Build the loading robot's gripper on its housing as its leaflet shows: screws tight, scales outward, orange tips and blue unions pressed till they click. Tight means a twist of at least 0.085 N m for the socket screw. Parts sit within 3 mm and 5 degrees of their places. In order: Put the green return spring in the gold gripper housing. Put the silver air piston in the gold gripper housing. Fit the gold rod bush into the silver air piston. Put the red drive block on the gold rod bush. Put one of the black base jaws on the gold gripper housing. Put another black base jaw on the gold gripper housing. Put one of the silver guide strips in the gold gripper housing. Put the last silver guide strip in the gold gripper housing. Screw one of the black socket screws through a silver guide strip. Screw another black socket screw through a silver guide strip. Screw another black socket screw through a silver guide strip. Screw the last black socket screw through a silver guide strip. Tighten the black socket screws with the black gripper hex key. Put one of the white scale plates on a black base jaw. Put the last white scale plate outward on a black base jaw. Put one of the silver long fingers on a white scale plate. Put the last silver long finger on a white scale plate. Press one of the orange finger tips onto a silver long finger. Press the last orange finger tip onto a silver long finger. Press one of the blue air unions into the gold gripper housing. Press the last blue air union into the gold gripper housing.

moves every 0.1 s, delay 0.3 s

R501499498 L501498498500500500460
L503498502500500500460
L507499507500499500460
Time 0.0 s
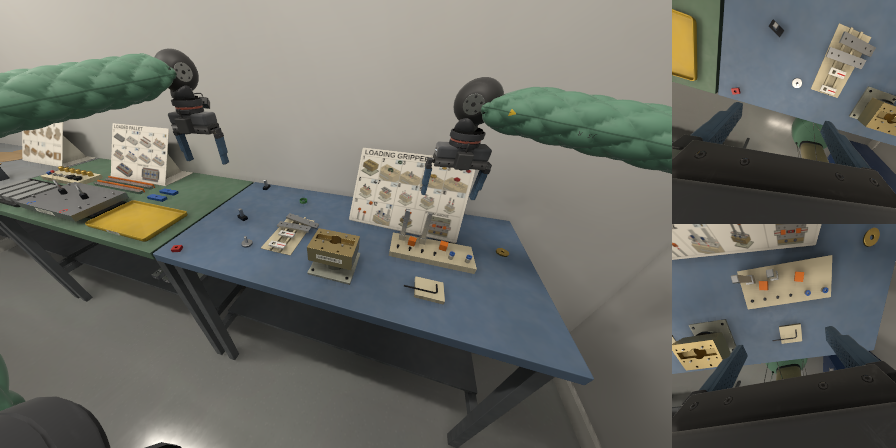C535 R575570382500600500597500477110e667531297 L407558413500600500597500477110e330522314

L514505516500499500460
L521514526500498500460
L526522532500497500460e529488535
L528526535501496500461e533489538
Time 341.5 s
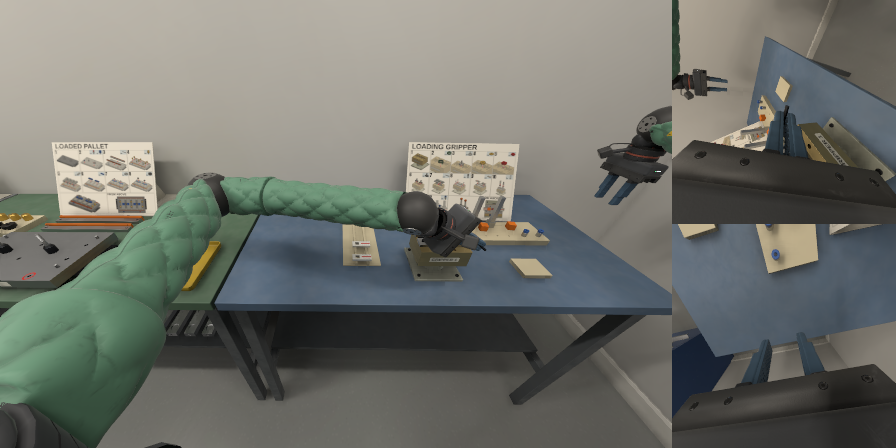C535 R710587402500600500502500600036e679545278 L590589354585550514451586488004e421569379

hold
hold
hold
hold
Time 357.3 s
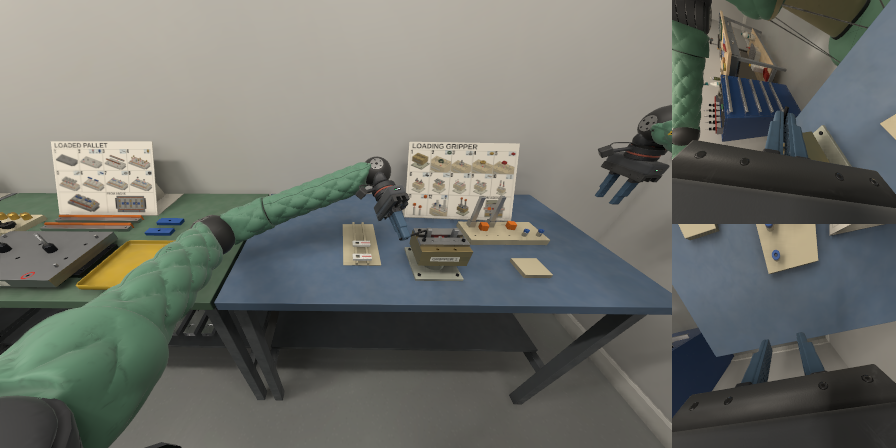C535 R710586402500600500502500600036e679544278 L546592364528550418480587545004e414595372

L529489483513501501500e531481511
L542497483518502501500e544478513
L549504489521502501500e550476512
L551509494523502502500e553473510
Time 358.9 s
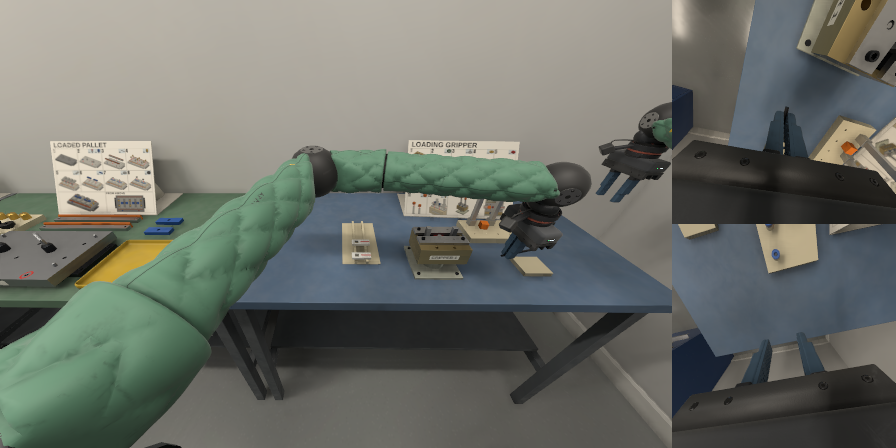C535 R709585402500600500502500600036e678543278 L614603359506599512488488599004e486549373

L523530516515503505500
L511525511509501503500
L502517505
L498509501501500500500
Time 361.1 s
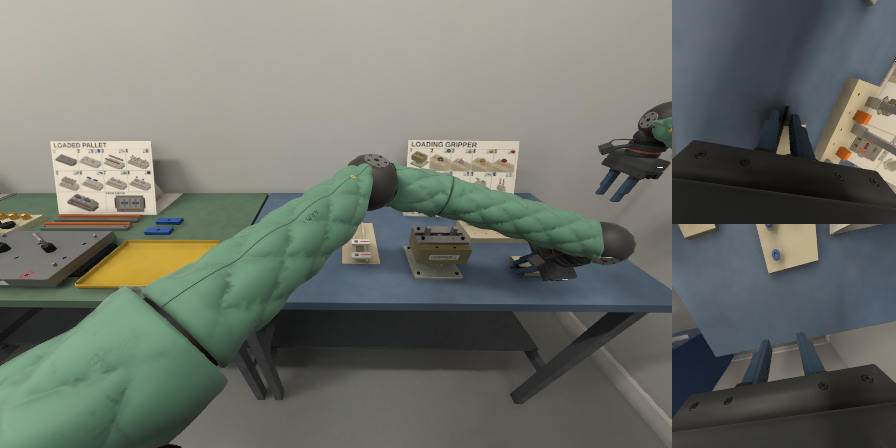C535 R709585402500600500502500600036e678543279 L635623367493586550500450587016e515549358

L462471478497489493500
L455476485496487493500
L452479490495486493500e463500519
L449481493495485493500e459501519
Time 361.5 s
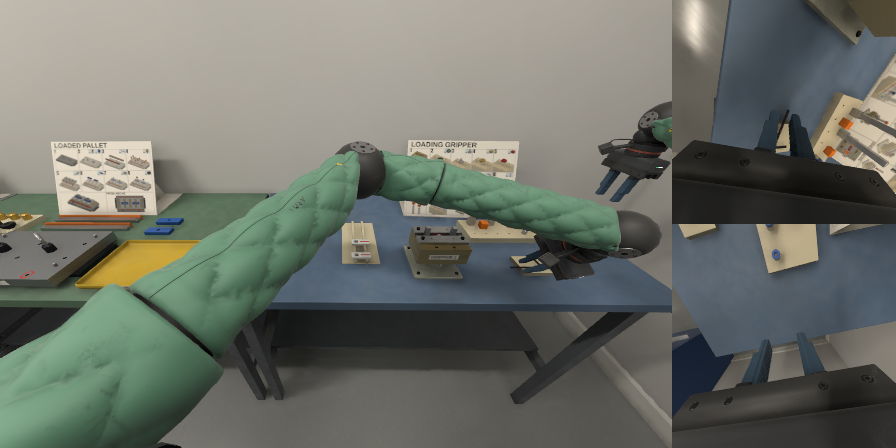C535 R709585402500600500502500600036e677543279 L626612358494588547488453588016e509544361

L450484496495484493500e458505517
L451487498494484493500
L451487500494484494500
L452489501494483494500
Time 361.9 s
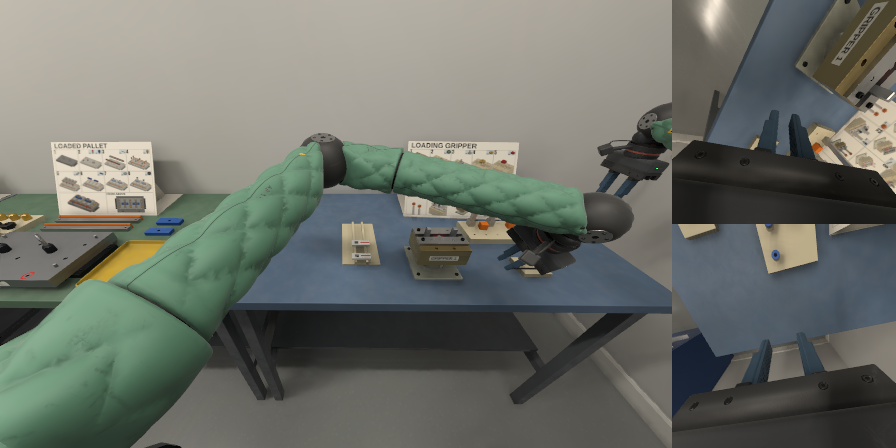C535 R709585402500600500502500600036e678543279 L606603353496592540465461585016e491542370

L453491502495483494500
L453493504495484495500
L454493505494484495500
L454495506494483496500
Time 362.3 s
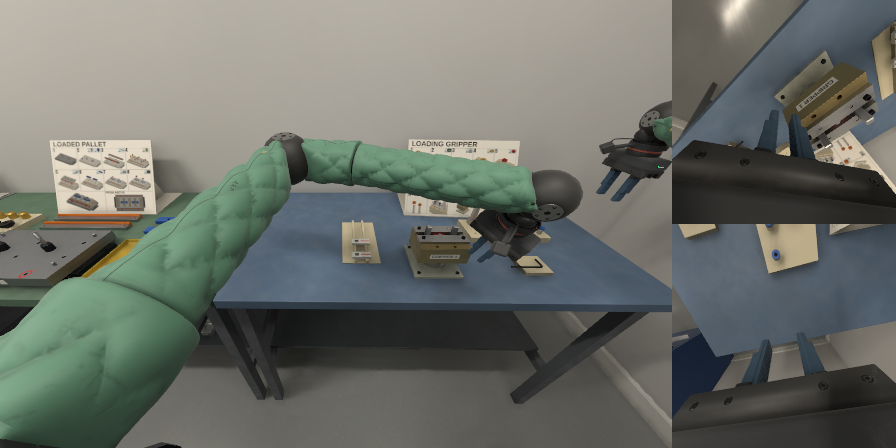C535 R709584402500600500502500600036e678543279 L588598354497595532444472578016e470543377

L455496507494483496500e456510503
L454498509494483496500
L453499510495483496500
L452501512495483497500
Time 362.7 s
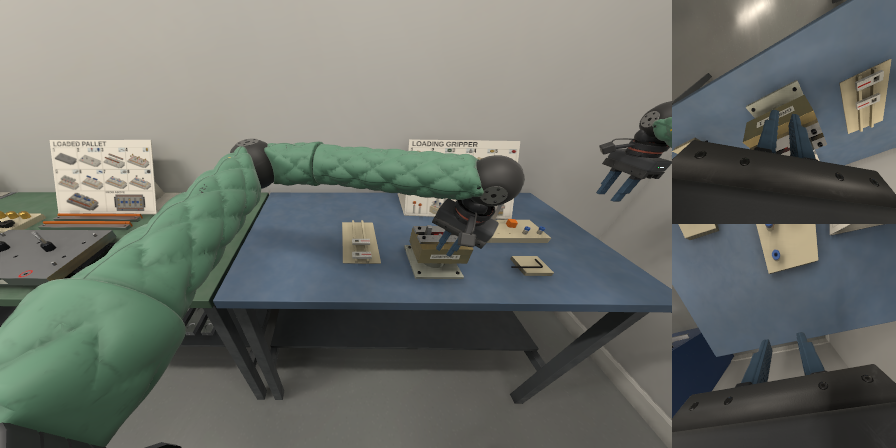C535 R709584402500600500502500600036e678543279 L566595356498597522422484561016e450547380

L453504513494484498500
L453507516494483498500
L453511519494483498500
L457518523495485498500e455517489
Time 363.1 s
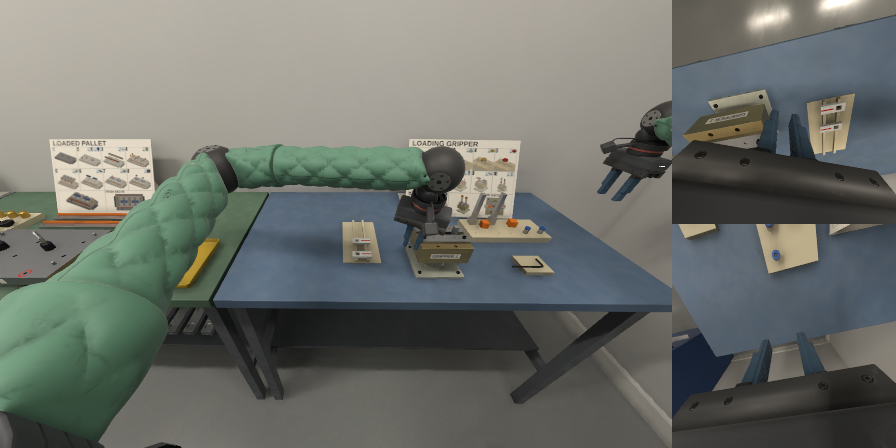C535 R710584402500600500502500600036e679543279 L546596362499599514409493540016e427551380

L462523526495486498500e462517489
Re494501512 L473528525496487499500e475520491
L483530524497489500500
L493521517498493500500
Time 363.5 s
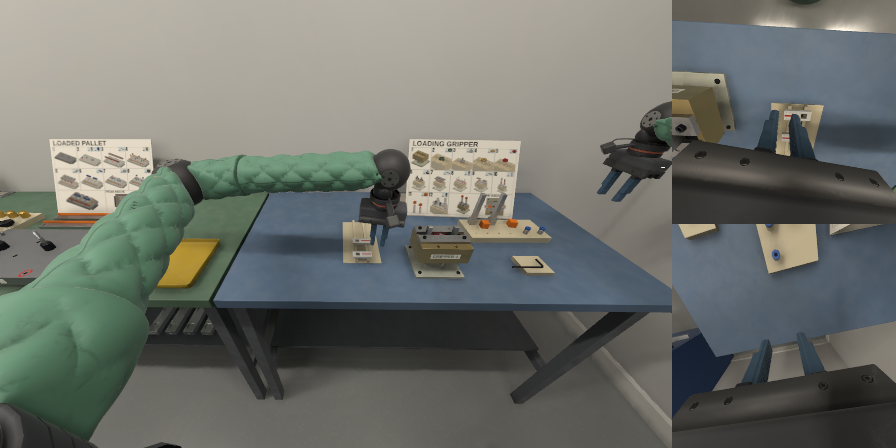C535 R710584402500600500502500600036e679543279 L529601370500600506402498520016e404558376

L497516510499496500500
L499505505
L499500500
L499499499
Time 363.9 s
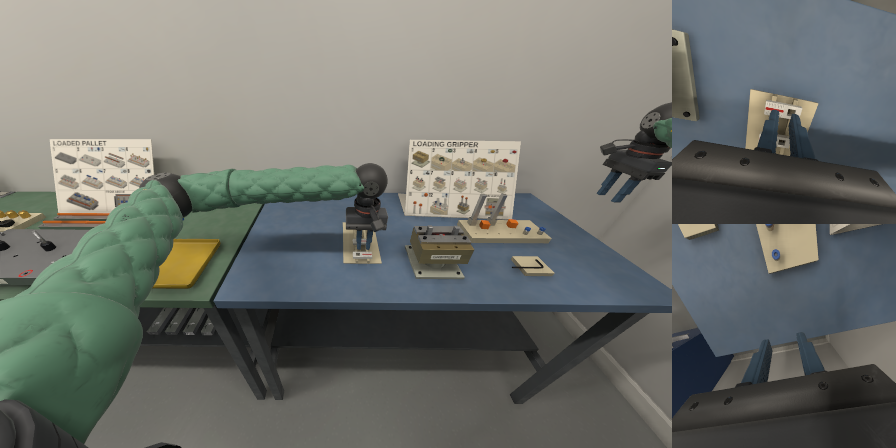C535 R710584402500600500502500600036e679543279 L521614380500600500400500503016e396565373

hold
hold
hold
L499501499500500500540
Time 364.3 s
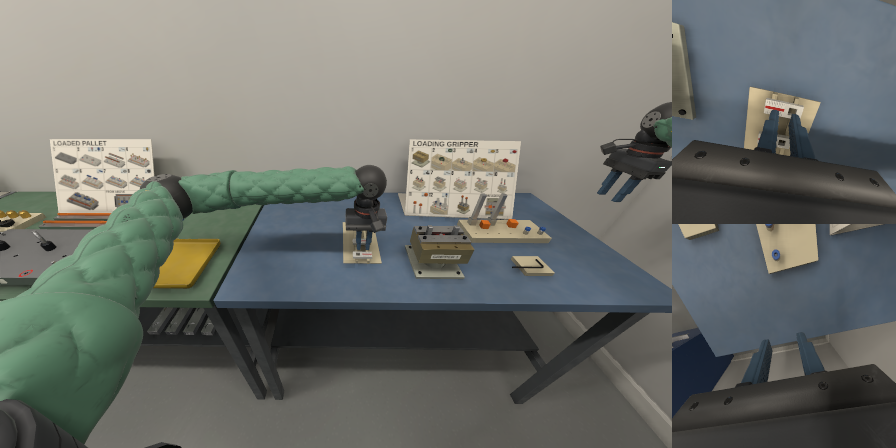C535 R710584402500600500502500600036e679543279 L521615381500600500400500502016e395566373

L499503499500500500540
L499504499500500499540
L499505499500500499533
L498505499
L499505499
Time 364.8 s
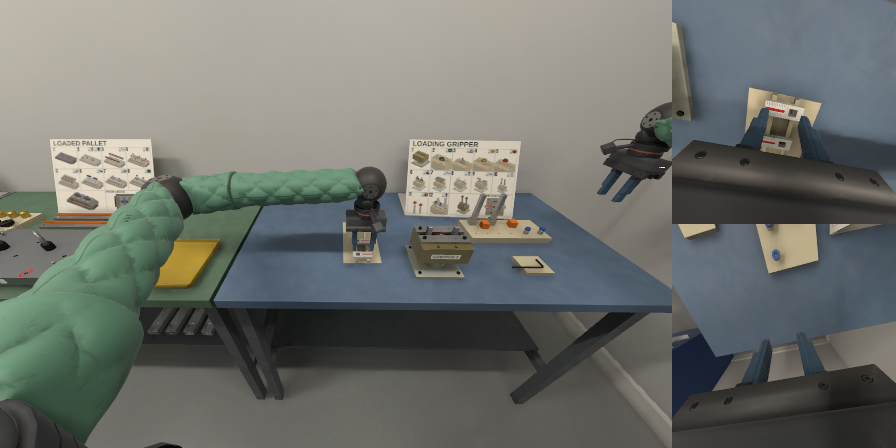C535 R710584402500600500502500600036e679543279 L521617381500600500400500502052e395566373

L499508499
L499511499
L499509500
L499504500500499500500
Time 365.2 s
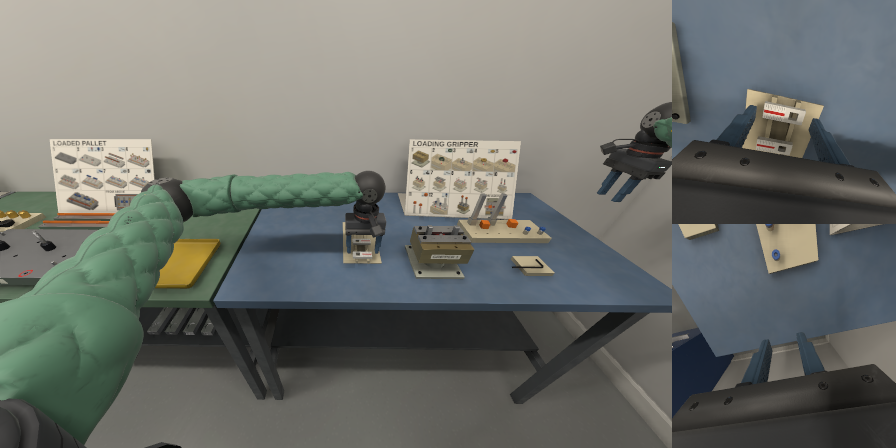C535 R710584402500600500502500600036e679543279 L521619381500600500400500502075e395568372

hold
L499499499500500500500
hold
hold
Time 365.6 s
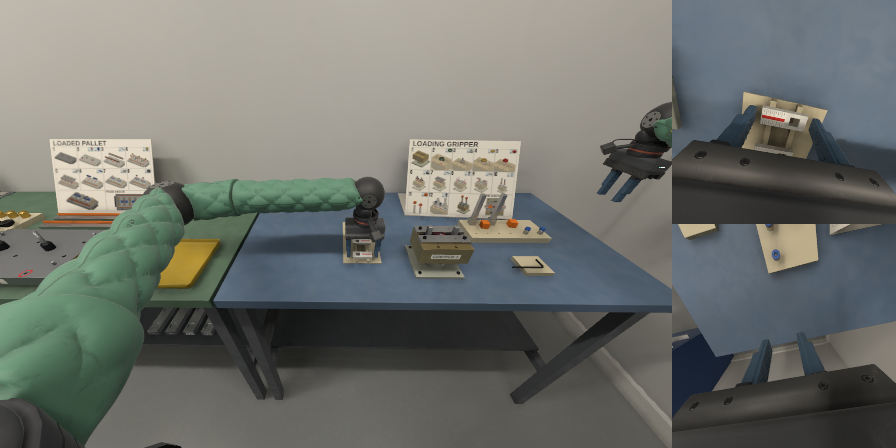C535 R710584402500600500502500600036e679543279 L521623381500600500400500502075e395570372

L499498499500500500460
L499498499500500500460
L499498500500500500460
L499499500500500500460
L499499499500500500490
L499499499500500500490
L499499499500500500490
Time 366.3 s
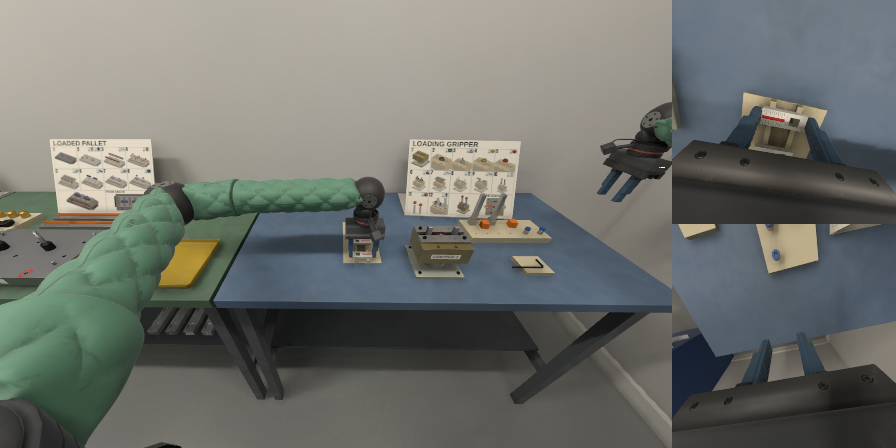C535 R710584402500600500502500600036e679543279 L521623381500600500400500502059e395570372

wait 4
L499492499
L500482500
L505469506e510486505
L512461511e518481508
L524457512e530481511
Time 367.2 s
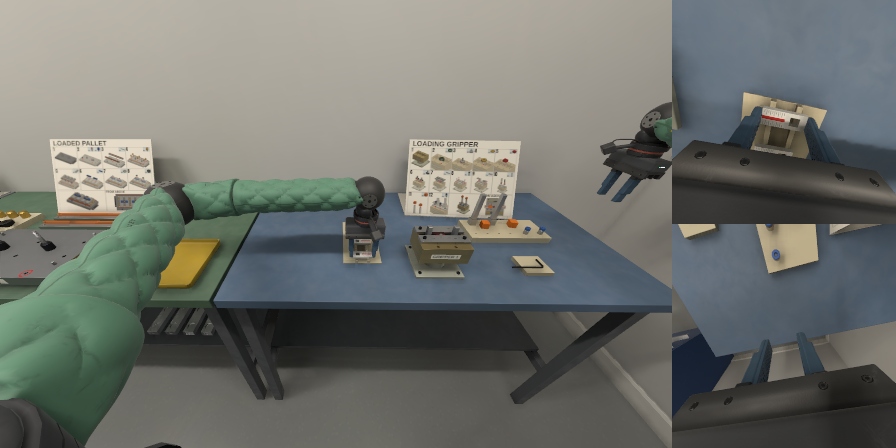C535 R710584402500600500502500600036e679543279 L521622381500600500400500502059e395570372

L533461509e540484512
Re494503513 L541465506e545484513
L546470503
L548474501
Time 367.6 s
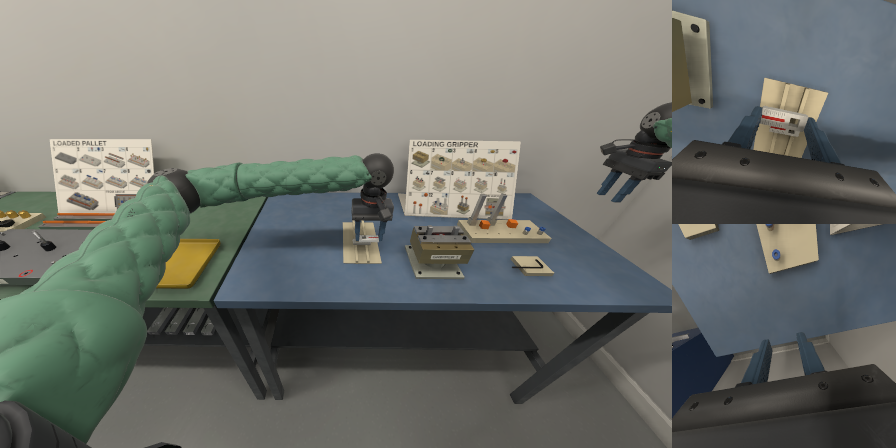C535 R710585402500600500502500600036e679543279 L528608386500600500400500502059e402562375

L550474499501500499500
L551480496e556490505
L551483495e557491502
L552487492e558494500
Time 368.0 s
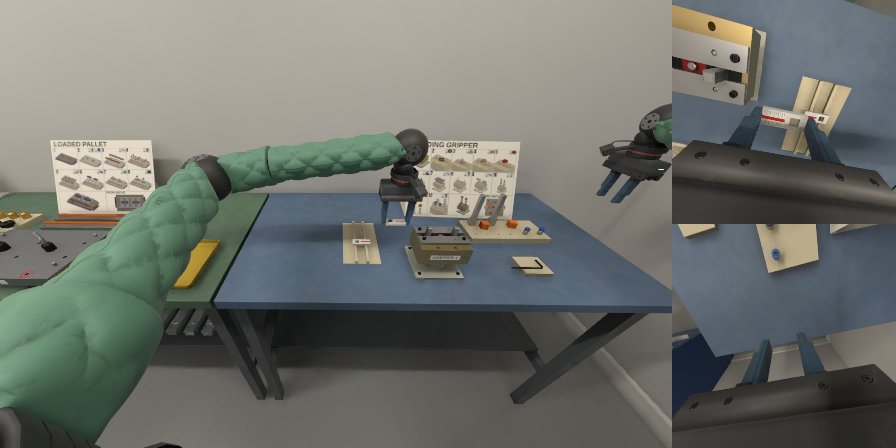C535 R710585402500600500502500600036e679544278 L547595387499600499400499502059e422555379

L551491490e557498498
Re493501514 L547494486e552497497
L540502481
L524506483
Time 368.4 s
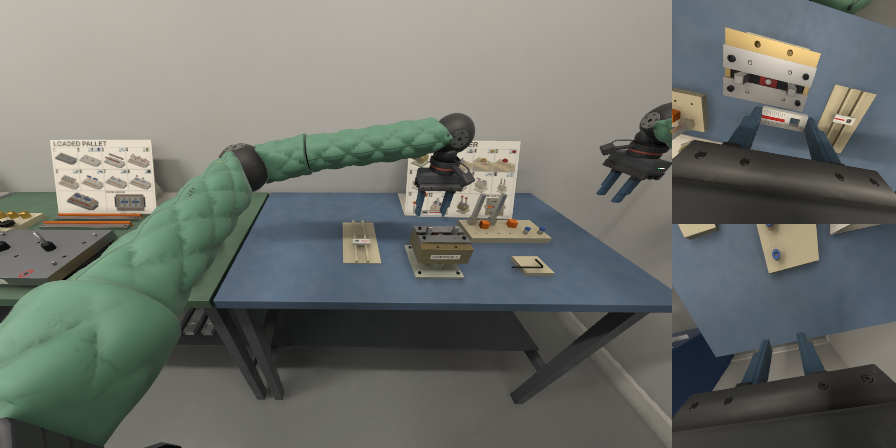C535 R710585402500600500502500600036e679543278 L571587385499600500400499502059e446550381

L509505489
L500505494
hold
hold
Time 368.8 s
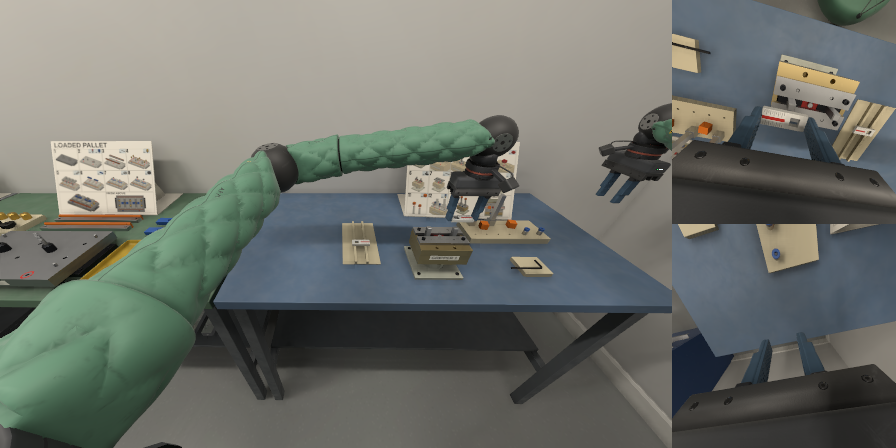C535 R709586402499600500502500600036e678544278 L588588379500600500400500502059e462549379

hold
hold
hold
hold
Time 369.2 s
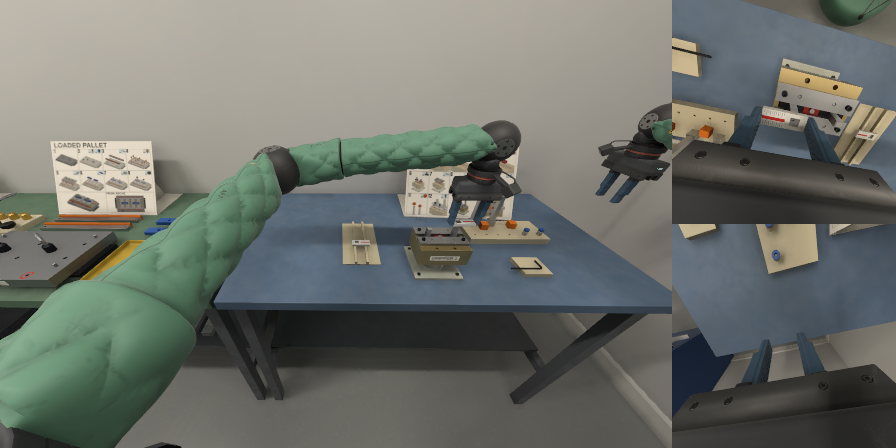C535 R709585402500600500502500600036e679544278 L588590377500600500400500502059e463551379

hold
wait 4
L498502499
L498505499
L498505499
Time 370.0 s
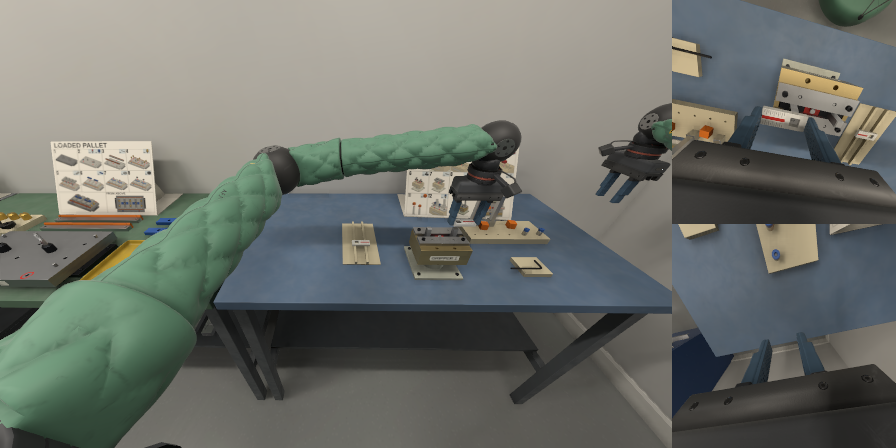C535 R709586402500600500502500600036e678544278 L588590377500600500400500502059e463551379

L499504499
L499504499
L499504499
L499502499
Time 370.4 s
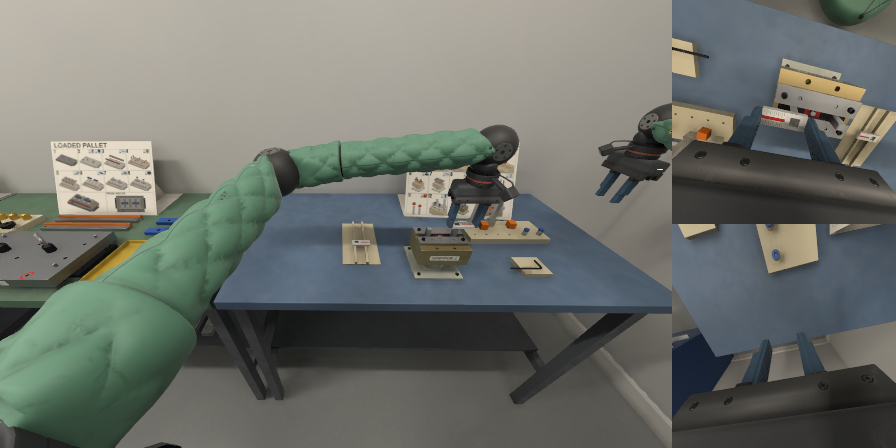C535 R709586402500600500502500600036e678544278 L588592377500600500400500502059e462552379

L499500499500499500500
hold
hold
L498505499
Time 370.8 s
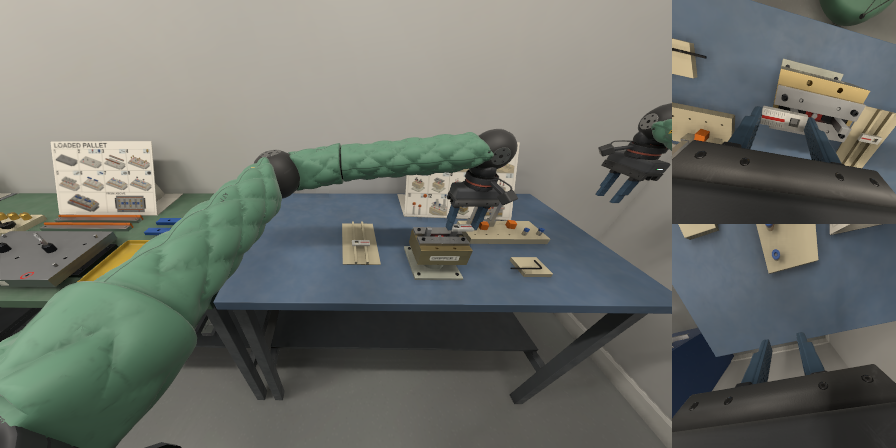C535 R709586402500600500502500600036e678544278 L588594377500600500400500502059e462553379

L499511499
L499511500
L499507500
L499503499
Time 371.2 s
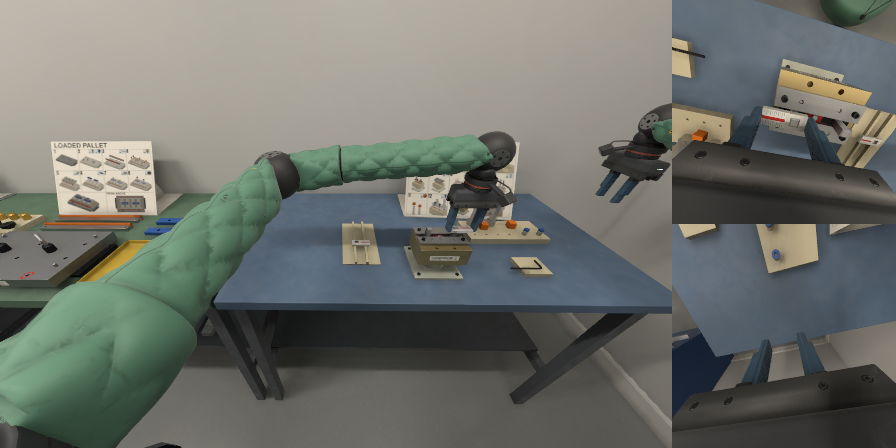C535 R709585402500600500502500600036e678544278 L588596377500600500400500501059e462554379

hold
hold
L499498499500500500510
L499498499500500500509
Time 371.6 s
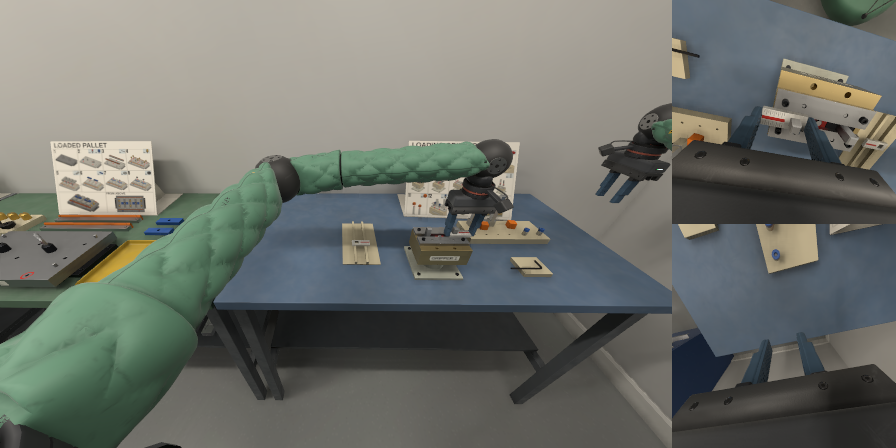C535 R709586402500600500502500600036e678544278 L588600377500600500400500501059e462556379

hold
hold
hold
hold
L498492499500500500506
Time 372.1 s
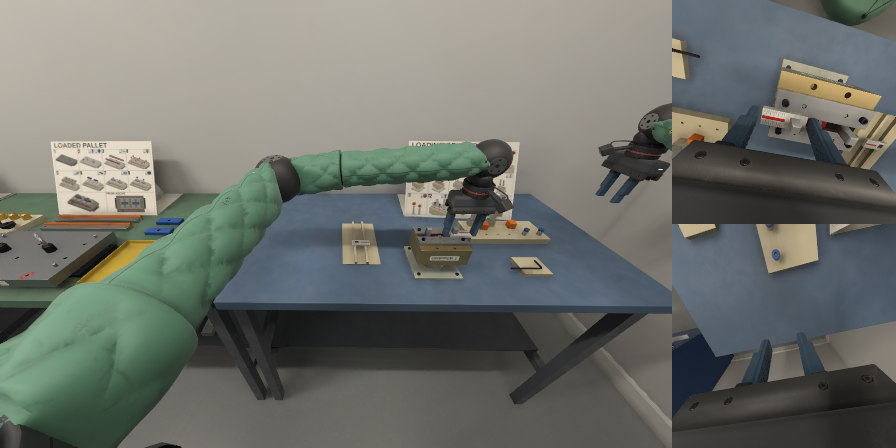C535 R709586402500600500502500600036e678544278 L589600377500600500400500501068e462556379

L497484501
L491477511e499490500
L482475521e490489501
L468485525e477497503
L457498524e467506504
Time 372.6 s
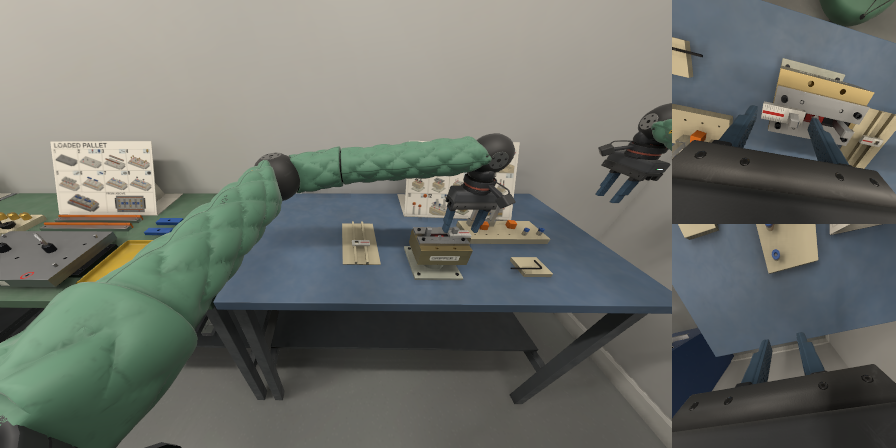C535 R709586402500600500502500600036e678544278 L588596378500600500400500501074e462555379

Re493502513 L452504522e461508503
L451513517e461514501
Re492507514 L452515516500501500500e461515500
L452515515
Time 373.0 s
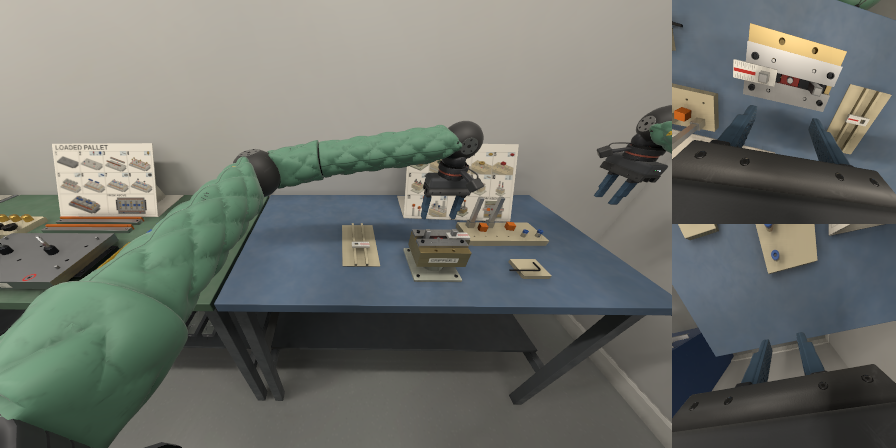C535 R709588402500600500502500600036e678545278 L573593389500600500400500501074e450554380

L450518512
L451521509
L451523508e461515493
L453525505e462514492
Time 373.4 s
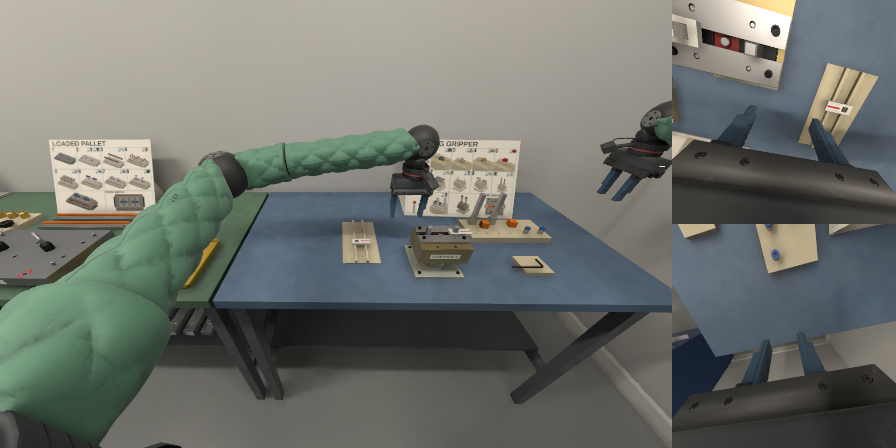C535 R709584402500600500502500600036e678542278 L552597397500600500400500502074e429555380

L456525501e465515491
L463524497e471517491
L475516494
L485512491
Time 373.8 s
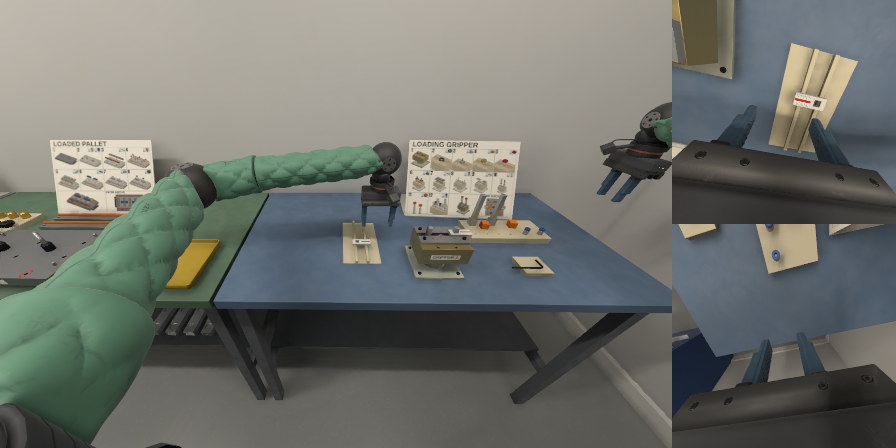C535 R710584402500600500502500600036e679542278 L532608400500600500400500502074e409559377

hold
L498500498
hold
hold
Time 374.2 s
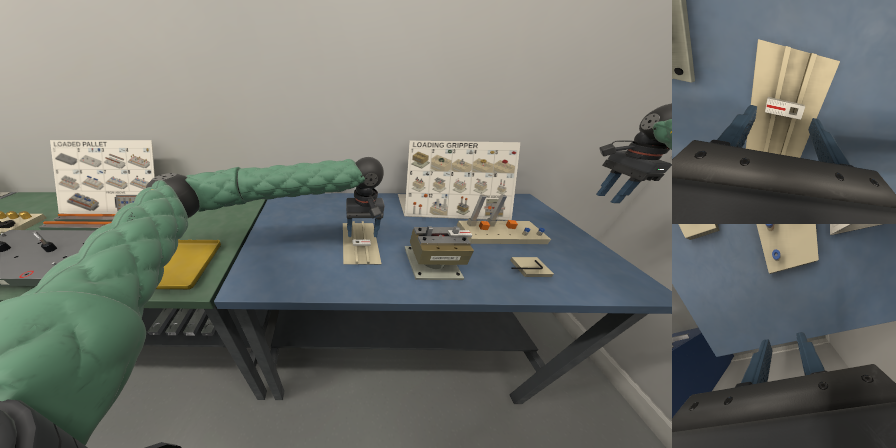C535 R710585402500600500502500600036e679543278 L523616398500600500400500502074e399566374

L499506499
L499513499
L499515499
L500513499
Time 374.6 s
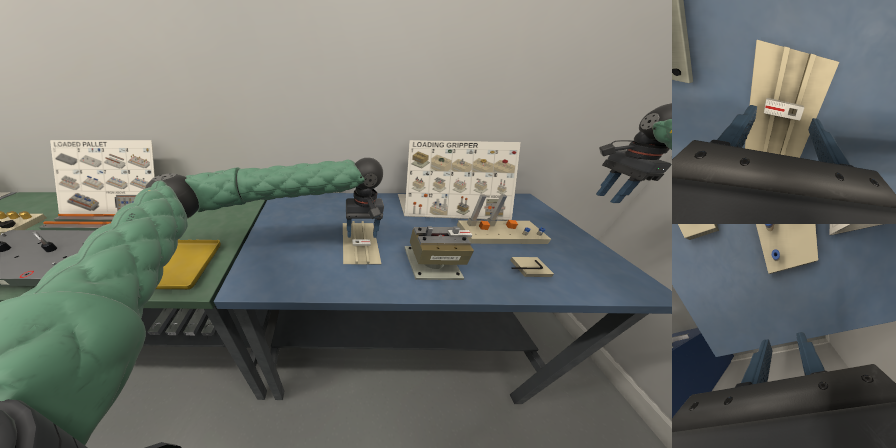C535 R710585402500600500502500600036e679543278 L522617398500600500400500502074e398566373

L500509499
L499504500
hold
hold
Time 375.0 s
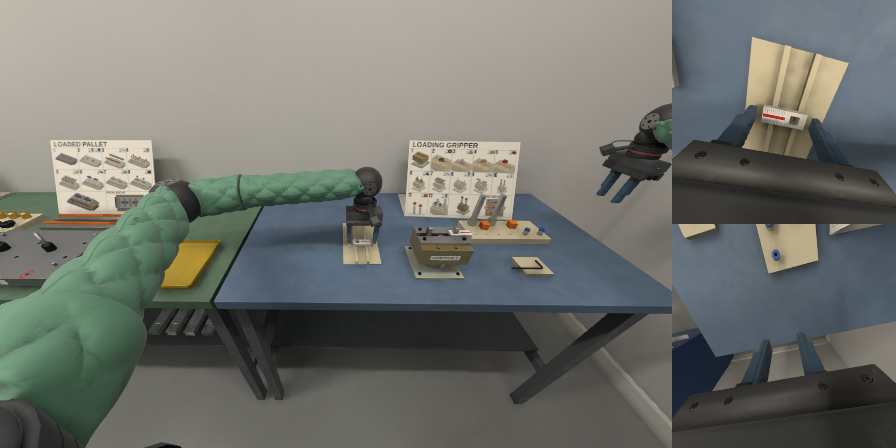C535 R710585402500600500502500600036e679543278 L523624397500600500400500502074e398569373

hold
L499498499500500500460
L499498499500500500460
L499499499500500500460
L499499499500500500460
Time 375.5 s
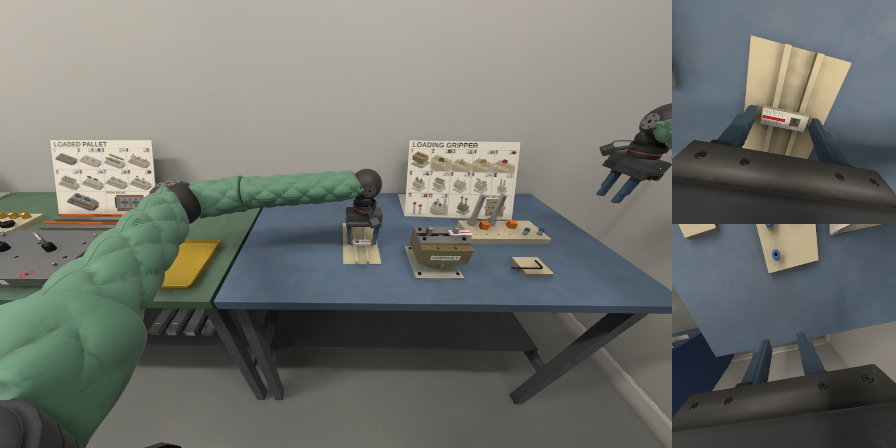C535 R710585402500600500502500600036e679543278 L523624398500600500400500502074e398570373

L499499499500500500490
L499499499500500499490
L499499499500500499490
L499499499500500500500
hold
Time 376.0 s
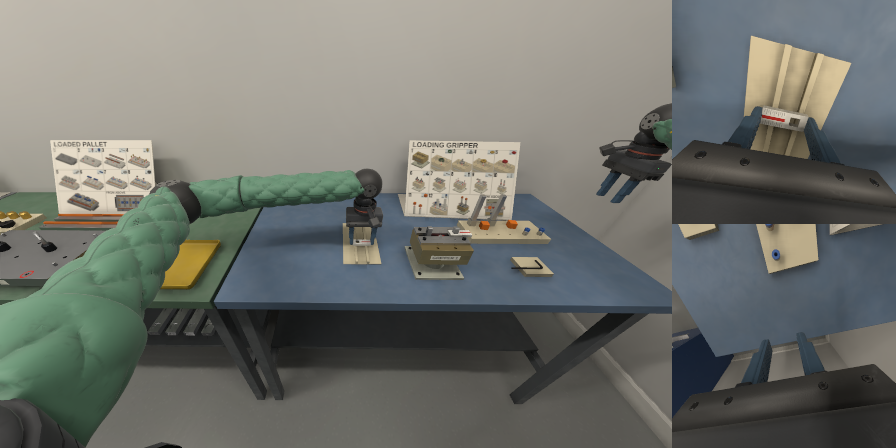C535 R710585402500600500502500600036e679543278 L523624398500600500400500502059e398570373

hold
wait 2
L499492499
L500485499500498500500
L504478497500487500500e510492504
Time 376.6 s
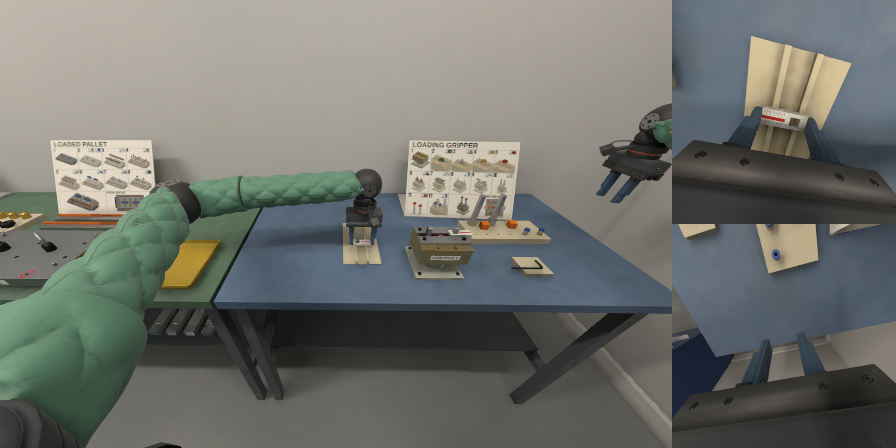C535 R710585402500600500502500600036e679543278 L523624398500600500400500502059e398570373

L509475494500476500500e514491505
Re493506514 L513475492500468500500e518493506
L515478492500464500500e520495507
L516479492500462500500
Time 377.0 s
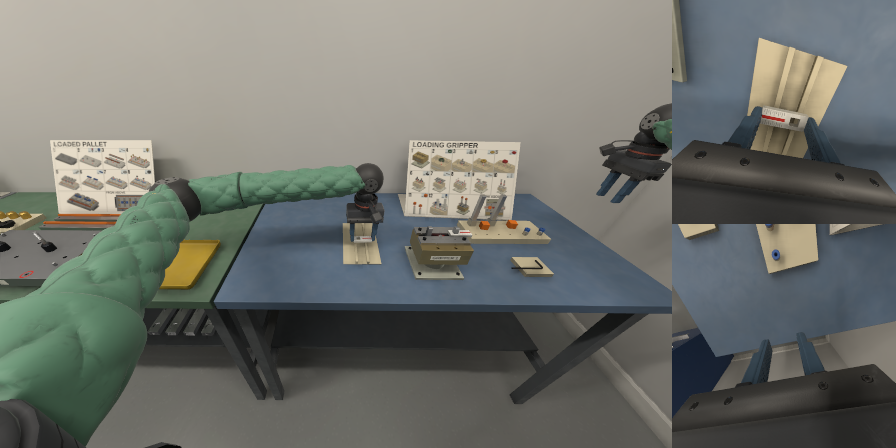C535 R710585402500600500502500600036e679543278 L524619397500600500400500493059e399568373

L514480492500463500500
L514482492500462500500
L513484492500463500500
L513485492500463499500e519495504
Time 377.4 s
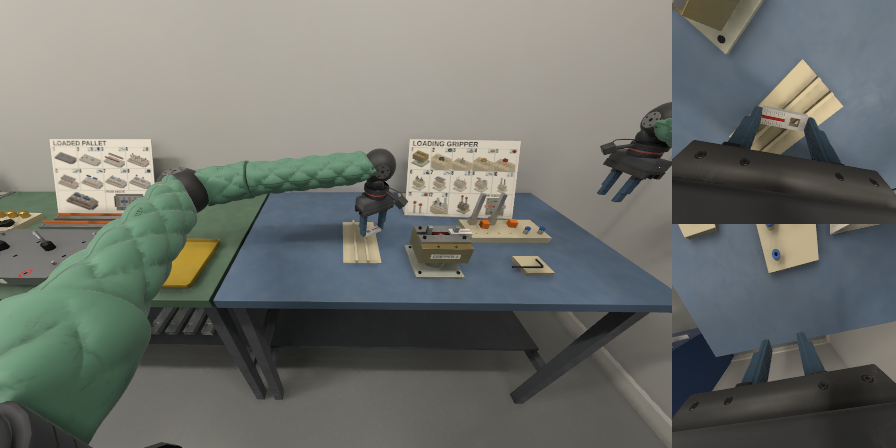C535 R710584402499600500502500600036e679543279 L530608394500600500417500444059e405563376

Re493502513 L514485492500462499500
L514485492500462500500e520496504
Re493506514 L513488492500463500500e520496504
L515483492500461500500e521492504
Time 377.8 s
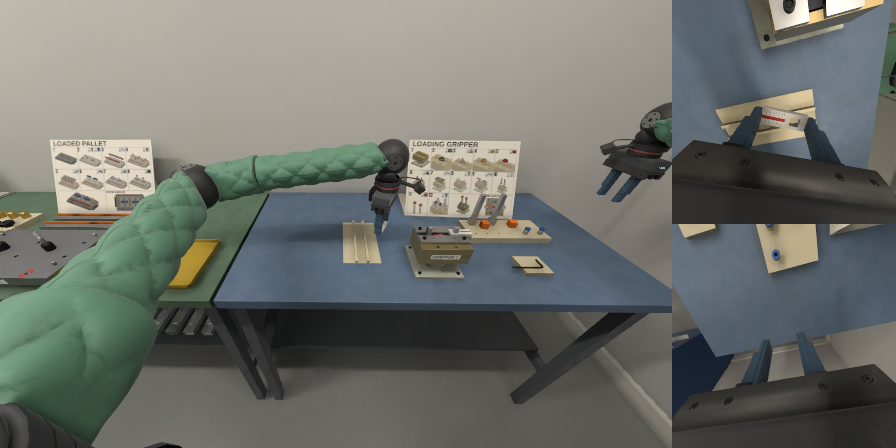C535 R710584402500600500502500600036e679543278 L536603391500600500455500411059e411560377

L513488491500462500500
L515483492500462500500
L515487491500463500500
L516486491500462499500e522495503
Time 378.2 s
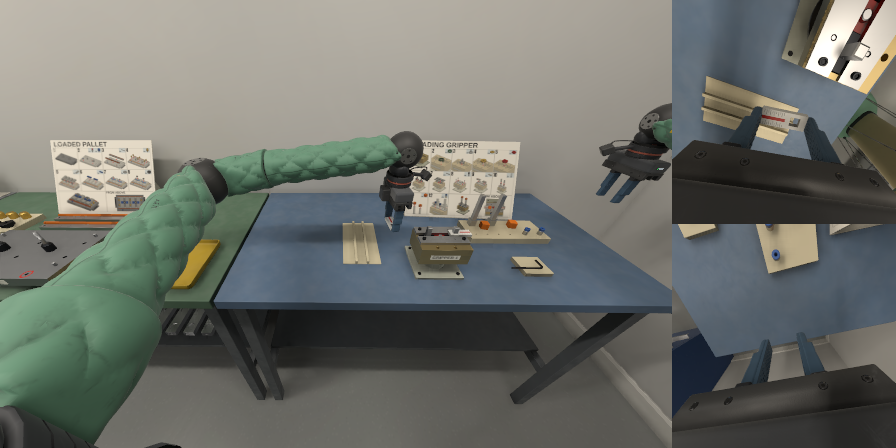C535 R710585402500600500502500600036e679543278 L543597388500600500519500402059e418558379

L516486491500463499500e522493502
L518486490500462500500
L520487489500462500500
L521490489501465500500
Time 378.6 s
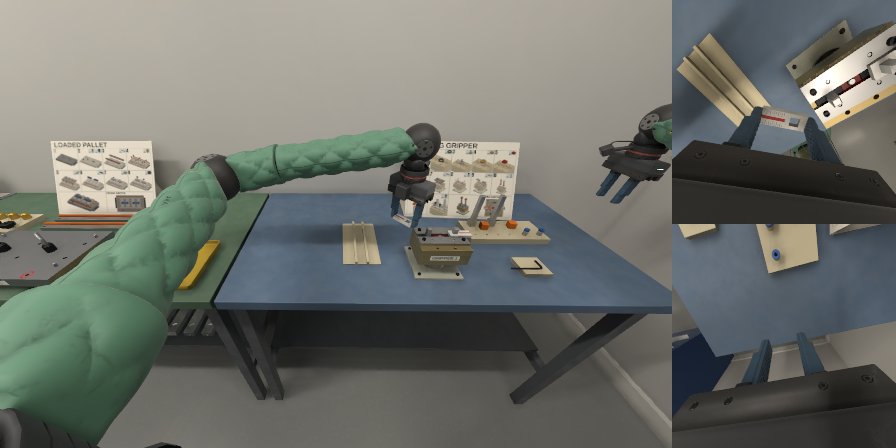C535 R710585402500600500502500600036e679543278 L550592384500600500570500428059e425555380

L519498488500470500500
L513504492500479499500
L504508497500488499500
L499506499
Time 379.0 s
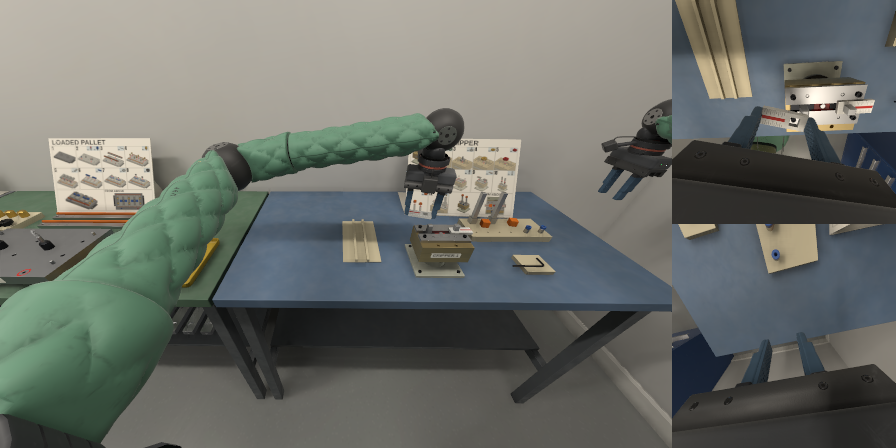C535 R710583402500600500502500600036e678542279 L559584380499600500597501477059e435549381

hold
hold
hold
hold
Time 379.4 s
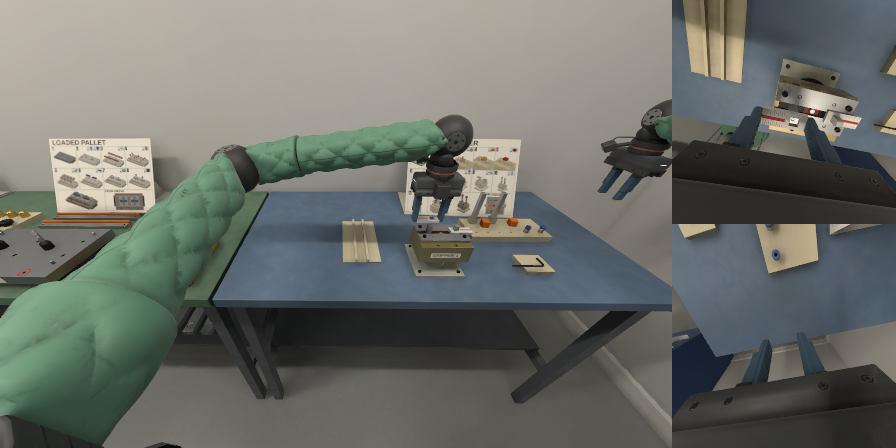C535 R709583402500600500502500600036e678542279 L563587378500600500600500499059e438551381

hold
L499498499500499500500
hold
hold
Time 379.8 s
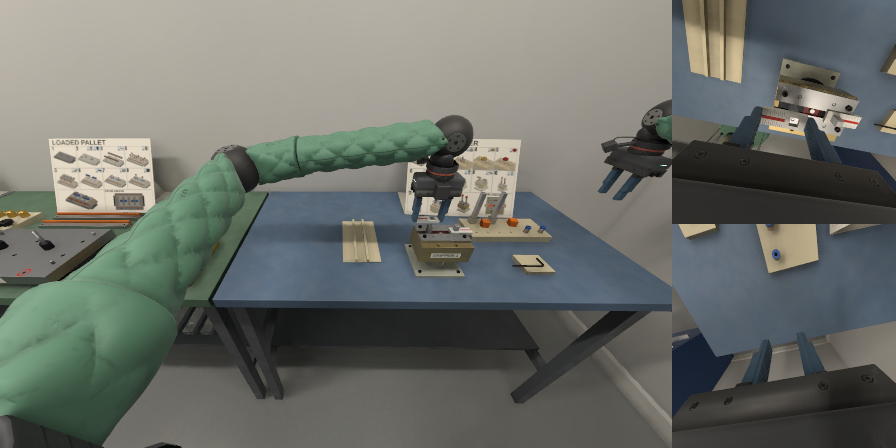C535 R710583402500600500502500600036e678542279 L563587378500600500600500498059e438551381

L499503499
L499506499500499500500
L499506499
L499504499
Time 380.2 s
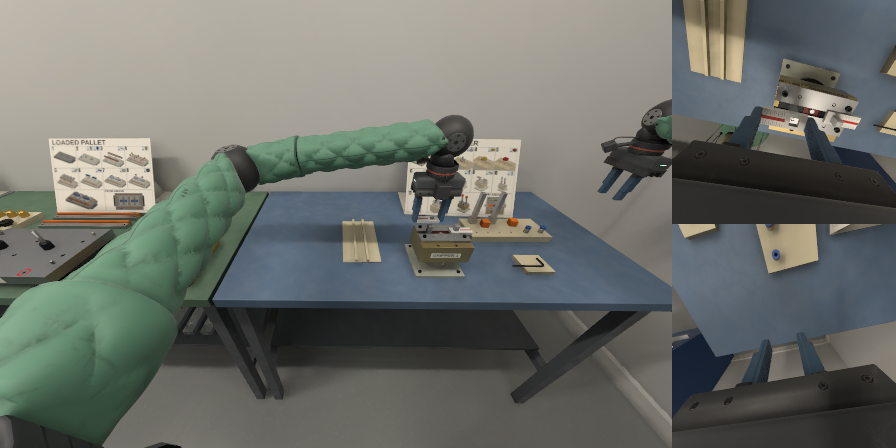C535 R709583402500600500502500600036e678542279 L563587378500600500600500499059e438551381

L499504499
L499504499
hold
L498500499
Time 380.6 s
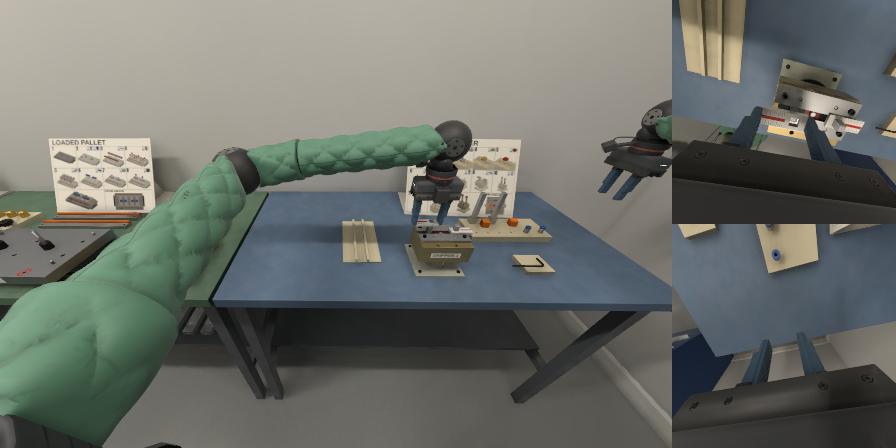C535 R710583402500600500502500600036e678542279 L563590378500600500600500500059e438552381

hold
hold
L499505499
L499510499
